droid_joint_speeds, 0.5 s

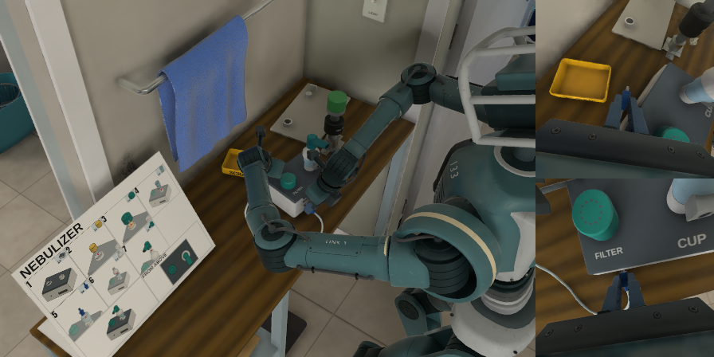R joints 81 9 -105 95 -120 71 100, 447 43 40, 31 7 -95, -8 -99 -10, 12. L joints 72 24 -86 67 -82 45 -37, 606 27 70, 24 -60 -76, -93 -36 -1, 12. Torso joints 397. Base. Camera -75 859 1196, 43 -52 -74, -77 -64 1

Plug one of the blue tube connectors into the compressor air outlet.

[0.01, 0.00, 0.00, -0.01, -0.01, 0.00, -0.01, 0.94, -0.01, 0.02, -0.01, 0.05, -0.02, -0.02, 0.03, 0.94, 0.000, 0.000, 0.000, 0.000]
